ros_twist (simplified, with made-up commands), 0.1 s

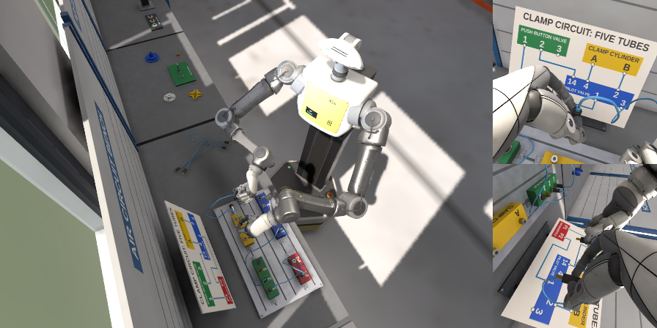R 691 -57 234, 73 -44 -52, 53 84 4, 2, tips 18 38 122, 19 62 123, 7 49 67, -11 47 60. L 758 40 233, 6 -71 -70, -100 -9 0, 1, tips 18 -40 122, 19 -66 124, 7 -49 67, -11 -46 60. Base. Camera 1091 355 1406, -41 -36 -84, -66 76 0

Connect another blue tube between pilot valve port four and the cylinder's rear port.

right_twist: {linear: {x: 0.000, y: 0.000, z: 0.000}, angular: {x: 0.00, y: 0.00, z: 0.00}}
right_gripper: {position: 0.000}
right_thumb: {thumb_x: 0.000, thumb_y: 0.000, thumb_z: 0.000}
right_index: {index_x: 0.000, index_y: 0.000, index_z: 0.000}
right_middle: {middle_x: 0.000, middle_y: 0.000, middle_z: 0.000}
right_ring: {ring_x: 0.000, ring_y: 0.000, ring_z: 0.000}
left_twist: {linear: {x: -0.005, y: 0.013, z: -0.046}, angular: {x: 0.00, y: 0.00, z: -0.09}}
left_gripper: {position: 0.000}
left_thumb: {thumb_x: 0.000, thumb_y: 0.000, thumb_z: 0.000}
left_index: {index_x: 0.000, index_y: 0.000, index_z: 0.000}
left_middle: {middle_x: 0.000, middle_y: 0.000, middle_z: 0.000}
left_ring: {ring_x: 0.000, ring_y: 0.000, ring_z: 0.000}
cmd_vel: {linear: {x: 0.000, y: 0.000}, angular: {z: 0.00}}
